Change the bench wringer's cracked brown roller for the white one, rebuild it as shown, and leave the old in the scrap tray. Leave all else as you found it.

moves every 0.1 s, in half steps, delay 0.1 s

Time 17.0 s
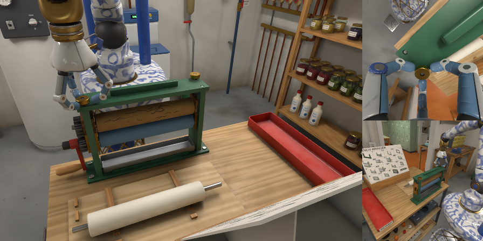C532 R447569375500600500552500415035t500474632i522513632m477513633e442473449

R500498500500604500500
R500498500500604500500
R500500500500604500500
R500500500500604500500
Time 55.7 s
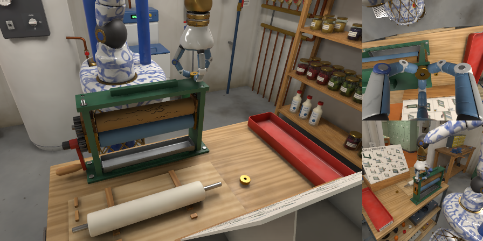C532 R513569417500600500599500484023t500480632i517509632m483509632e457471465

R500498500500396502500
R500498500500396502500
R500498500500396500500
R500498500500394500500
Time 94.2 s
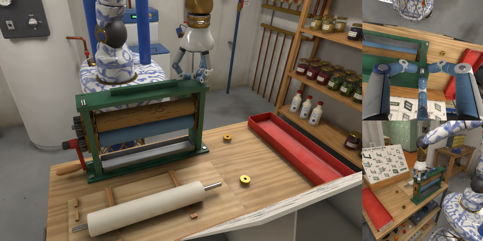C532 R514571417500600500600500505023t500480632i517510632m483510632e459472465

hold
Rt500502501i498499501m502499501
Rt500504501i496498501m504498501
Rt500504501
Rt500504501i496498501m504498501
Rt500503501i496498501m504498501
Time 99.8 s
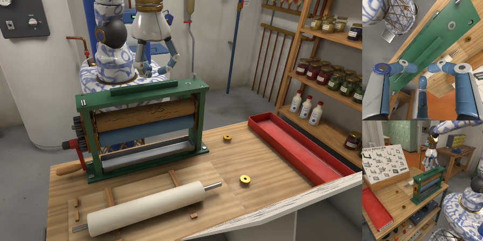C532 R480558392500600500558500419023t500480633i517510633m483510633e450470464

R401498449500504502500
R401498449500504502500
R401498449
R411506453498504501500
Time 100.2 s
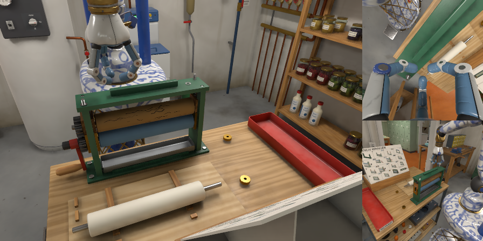C532 R461558382500600501556500417023t500480633i517510633m483510633e450471460

R425520461498504501500
R449526473e516512467
R478526488
R497518497
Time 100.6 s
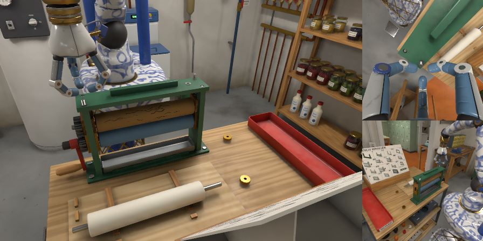C532 R447563375500600500555500416023t500480633i517510633m483510633e453473451

hold
hold
hold
hold
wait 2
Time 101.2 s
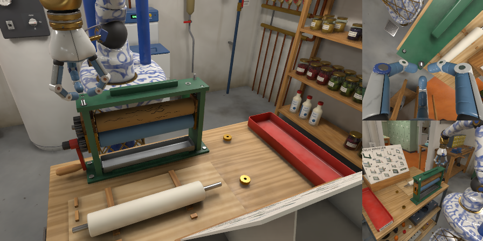C532 R447564375500600500555500416023t500480633i517510633m483510633e453474451

hold
R500504502
R500510502
R498520501
R496528501
R498526501
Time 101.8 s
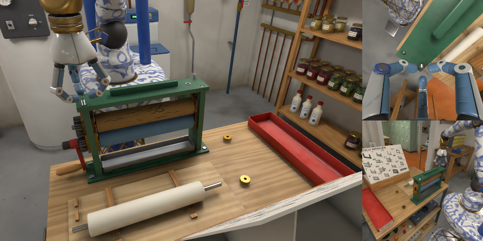C532 R447567375500600500555500416023t500480633i517510633m483510633e454474450

R500518502
R500510500
R498506500
hold
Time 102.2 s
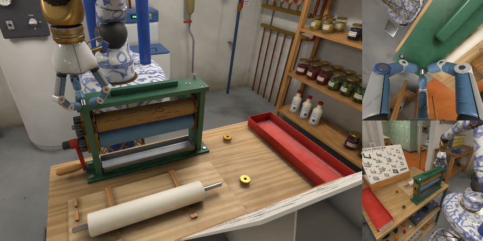C532 R447570375500600500555500416023t500480633i517510633m483510633e454474449

Ri500501500
R500504500
hold
Rt500502501i498499501m502499501
Rt500504500i496498500m504497500
Rt500504500
Rt500504500i496498500m504497500
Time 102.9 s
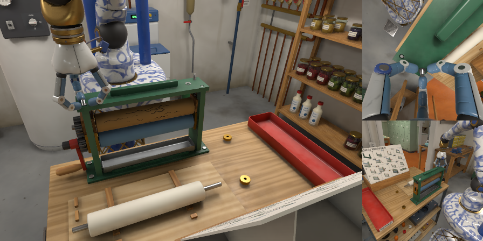C532 R447571375500600500555500416017t500483632i515508632m486508632e454474449

Rt500503501i497498501m504498501
Rt500503501i497498501m504498501
Rt500503501i496498501m504498501
Rt500499500i499500500m501500500
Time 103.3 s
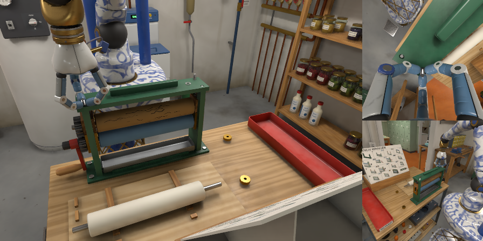C532 R447571375500600500555500416010t500487632i511507632m489506633e454474449

Rt500502498i497498497m503498497
Rt500503497i496497496m505497496
Ri496498497
hold
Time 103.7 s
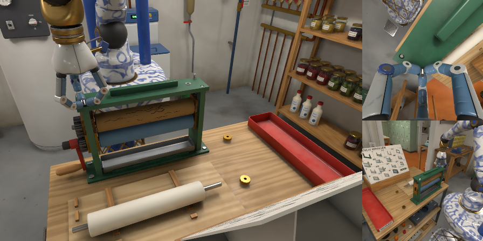C532 R447571375500600500555500416010t500487632i511506632m489506632e454474449

hold
R500502500
R500498500
R500492500
R500486500
R500482502
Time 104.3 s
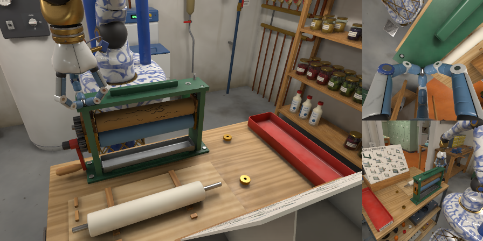C532 R447570375500600500555500416010t500487632i511506632m489506632e454474450

R500480502500504500500
R503476505500518500500
R507476512500534500500
R514484520500558500500
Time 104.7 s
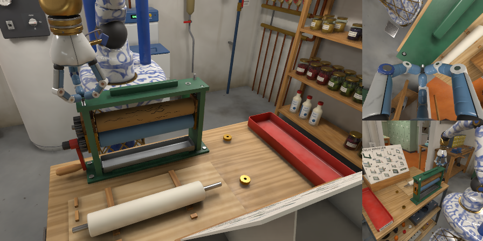C532 R447566375500600500550500413010t500487632i511506632m489506633e453473452

R515494524502576500500
R516500527502584500500
R516504527500584498500
R513512522500568498500
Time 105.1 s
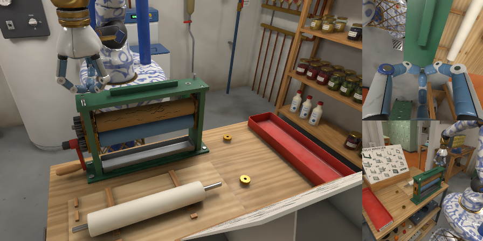C532 R450564381499600500492500400010t500487632i511506632m489506633e451471458

R510522517500548500500
R506528508500526500500
R501526502
R500518500
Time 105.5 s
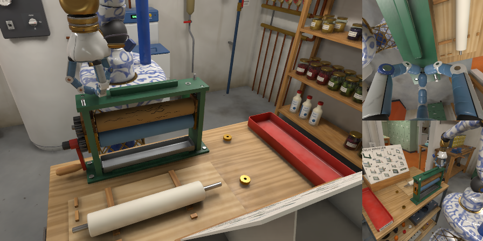C532 R452568384500600500463500407010t500487632i511506632m489506633e452471458

R500510500500500500500
hold
hold
Rt500502499i496499498m503497498
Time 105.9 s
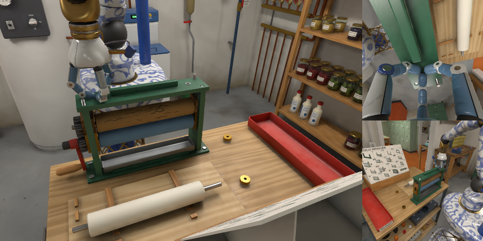C532 R452570384500600500462500408010t500487632i511506632m489506632e453472457

Rt500501499i499500499m501499499
Rt500499500i501500500m499500500
Rt500498500i501501500m499501500
Rt500498500i502501500m498501500
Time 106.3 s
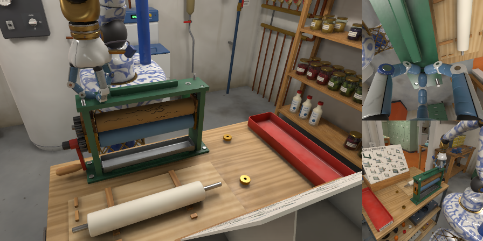C532 R452571384500600500462500408010t500486632i512506632m489506632e453472457

Rt500497500i503502500m497502500
Rt500494500i505503500m494504500
Rm494503501
Ri503502501m496502501
